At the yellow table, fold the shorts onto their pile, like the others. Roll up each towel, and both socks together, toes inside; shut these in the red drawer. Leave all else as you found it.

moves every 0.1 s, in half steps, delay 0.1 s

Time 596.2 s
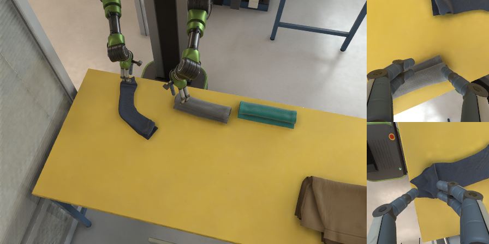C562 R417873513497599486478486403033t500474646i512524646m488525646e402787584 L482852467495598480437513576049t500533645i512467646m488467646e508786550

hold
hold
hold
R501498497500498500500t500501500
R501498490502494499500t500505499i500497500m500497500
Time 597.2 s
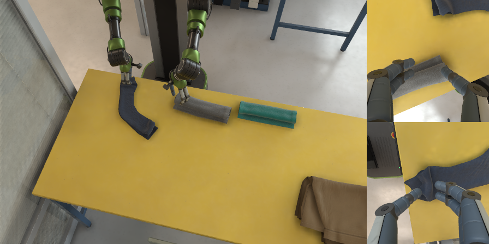C562 R418873508499600491487491401020t500482644i512519645m488519645e404786576 L483852467495598480437513576049t500533645i512467646m488467646e508786550

R500500481506486499500t500496502i500502501m500502501
R499502484507488500500
R500502486507488500500
R500506488507488500500
R499508491506488499500t500499500
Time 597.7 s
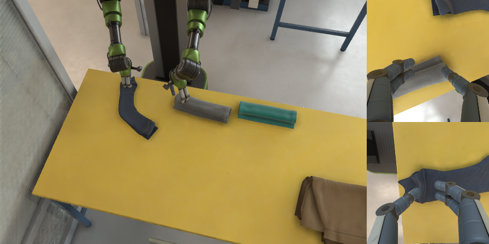C562 R418874505500600495496495400024t500479645i512521646m488521646e405785570 L483852467495598480437513576049t500533645i512467646m488467646e508786550

R499518494506490499500
R498524497504490500500
R499526498506492501500
R500522500
R500514500
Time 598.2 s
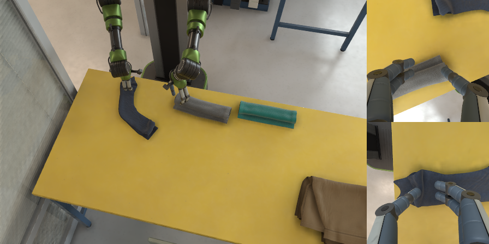C562 R418878503500600500503500400025t500478645i512521646m488521646e406783562 L483852467495598480437513576049t500533645i512467646m488467646e508786550

hold
hold
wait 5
R499500503
R499502503
hold
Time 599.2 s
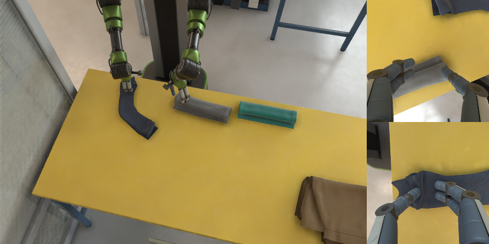C562 R418879503500600500503500400025t500478645i512521646m488521646e406783561 L483852467495598480437513576049t500533645i512467646m488467646e508786550

hold
hold
Rt500495500i500505500m500505500
R500500500t500487500i500513500m500513500
Rt500484500i500516500m500516500
hold
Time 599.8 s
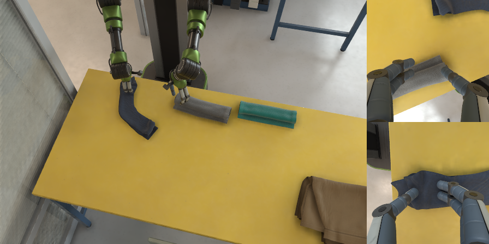C562 R418880503500600500503500400046t500468646i512531646m488531646e406783561 L483852467495598480437513576049t500533645i512467646m488467646e508786550

R499500503t500493500
R499502503
hold
R500502504
R500500507m500502501
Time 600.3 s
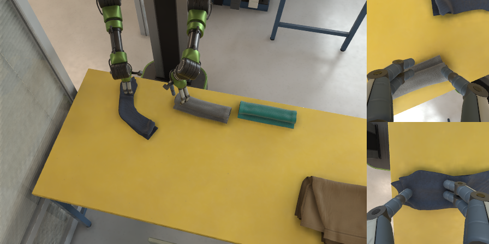C562 R418880503500600500503500400058t500461645i512537646m488537646e406783561 L483852467495598480437513576049t500533645i512467646m488467646e508786550

R499500510
R499500510i500501501
R500500512t500499500m500501500
R500500512
R500502512
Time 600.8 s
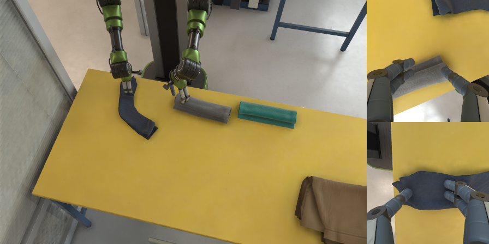C562 R418880505500600500503500400060t500461645i512538647m488539647e406784563 L483852467495598480437513576049t500533645i512467646m488467646e508786550

R499500510
R499500510t500499500
R500500512i500500499
R500502512
R499500510i500499499m500499500
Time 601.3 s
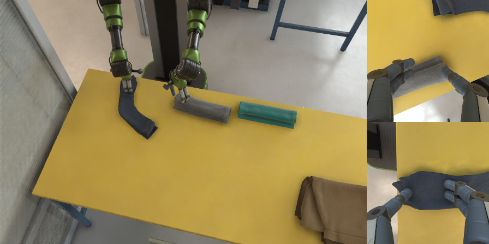C562 R418880507500600500503500400060t500461645i512538646m488539647e406784565 L483852467495598480437513576049t500533645i512467646m488467646e508786550

R500500507t500499500
hold
Ri500500501
Rt500499500
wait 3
R499496503t500508500i500492500m500491500
R499492503t500512500i500488500m500488500
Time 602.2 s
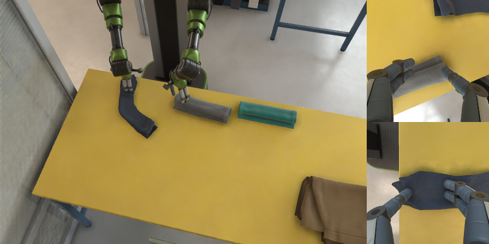C562 R418880507500600500503500400060t500461645i512538647m488538647e406784565 L483852467495598480437513576049t500533645i512467646m488467646e508786550

R499486503499502498500t500512500i500488500m500488500
R499480503497504499500t500506499i500495499m500495499
R499480503497504499500t500512497i500490498m500490498
R499484503497504499500t500517494i500487496m500487496
R500490504496506500500t500515495i500488497m500488497
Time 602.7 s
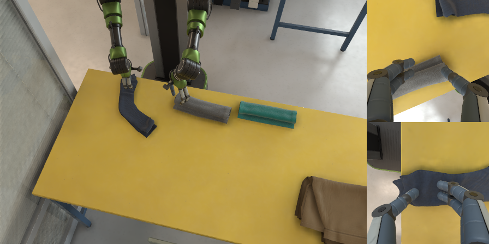C562 R418877507500600499501499400028t500477644i512523646m488523646e405785568 L483852467495598480437513576049t500533645i512467646m488467646e508786550

R500496507t500493503i500505502m500505502
R500498504497504499500i500509503m500509503
R499498503
hold
hold
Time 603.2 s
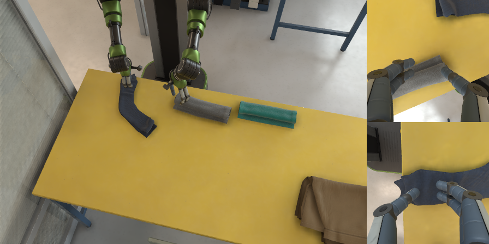C562 R417876508500600497499497400032t500475646i512524647m488524646e405785570 L483852467495598480437513576049t500533645i512467646m488467646e508786550

hold
hold
hold
R501500502
R501502502
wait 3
R500500507500502500500
R500500514498504501500
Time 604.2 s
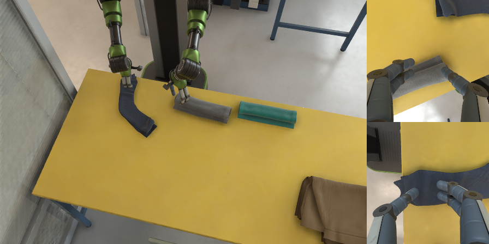C562 R418877508501600497498497400034t500474646i512525647m488525646e405785570 L483852467495598480437513576049t500533645i512467646m488467646e508786550

R502502525496506500500
R503502531493508500500
R503502536491510501500
R502502537487512501500
R502502534485510502500
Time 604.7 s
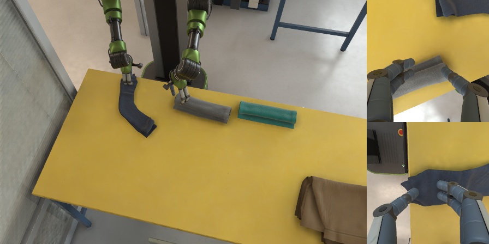C562 R418877513500600493493493400034t500474646i512525647m488525646e404786577 L483852467495598480437513576049t500533645i512467646m488467646e508786550

R503504531483508503500
R503504527480506503500
R502504522478504502500
R500504519476504503500
R502506518472504504500
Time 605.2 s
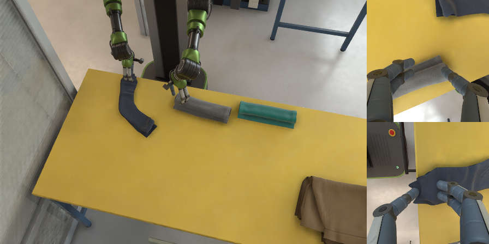C562 R418878518497598480488480403034t500474646i512525647m488525646e402787589 L483852467495598480437513576049t500533645i512467646m488467646e508786550

R502506515470504505500
R502508515467504504500
R502506515467504504500
R501508516467504504500
R501508516465504505500
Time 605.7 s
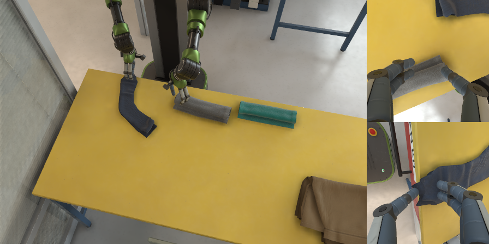C562 R418880521494591459486459410034t500474646i512525647m488525646e398785602 L483852467495598480437513576049t500533645i512467646m488467646e508786550

R501508516465504505500
R502508518464504506500
R502508515465504508500
R502510515465504508500
R502508515465504508500
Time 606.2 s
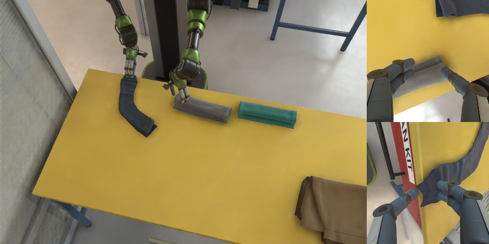C562 R418881523487576436486435425034t500474646i512525647m488525646e389783611 L482852467495598480437513576049t500533645i512467646m488467646e508786550

R501508513464504506500
R500508514465504505500
R501508513467504507500
R503506512469502507500
R502506511475502506500
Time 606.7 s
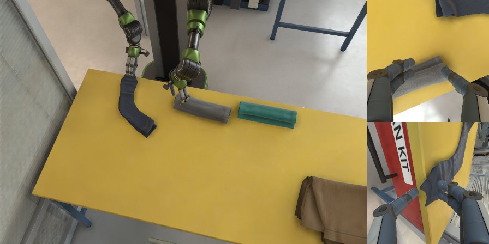C562 R418883525482559421488419442034t500474646i512525647m488525646e383782610 L482852467495598480437513576049t500533645i512467646m488467646e508786550

R503504508480502503500
hold
hold
hold
hold
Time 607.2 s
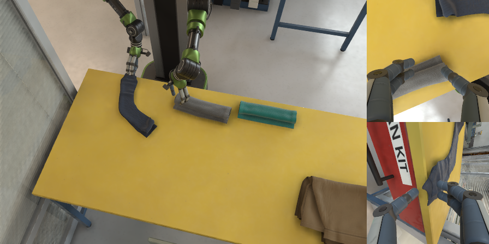C562 R419883526481550416489413451034t500474646i512525647m488525646e379782606 L482852467495598480437513576049t500533645i512467646m488467646e508786550

hold
R498496501504500500500
R499494498511502498500
R499490498517502497500
R501490494522500493500
R501490494524500492500
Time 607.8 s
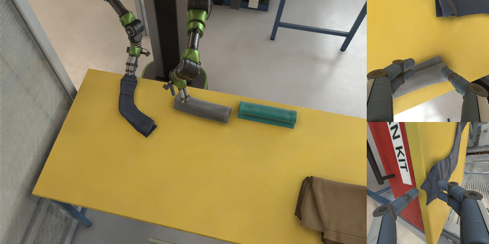C562 R418882525481556419487417446034t500474646i512525647m488525646e380782608 L482852467495598480437513576049t500533645i512467646m488467646e508786550

R500490493524498492500
R499492491525498494500
R498494489525498494500
R499496487523498495500
R499496487523496495500
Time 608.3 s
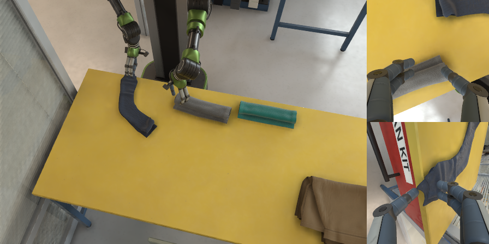C562 R418881523485571431484430431034t500474646i512525647m488525646e387782612 L482852467495598480437513576049t500533645i512467646m488467646e508786550

R499496487523496495500
R499500487523494495500
R499508487521494496500
R498516489517494497500
R499514494
